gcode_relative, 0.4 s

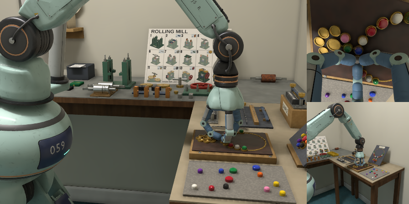R 495 122 23, 0 0 -100, 100 -5 0, 8, tips 0 -13 132, 10 5 132, -10 5 132. Camera 682 -789 367, -38 89 -25, 92 39 -1

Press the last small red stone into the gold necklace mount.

G91 G1 X1.3 Y-14.0 Z16.0 A0.0 B0.0 C0.0 S18.6
M100 (thumb) 0.0 -1.8 -0.1
M100 (index) 3.1 1.6 0.0
M100 (middle) -2.4 2.3 -0.1
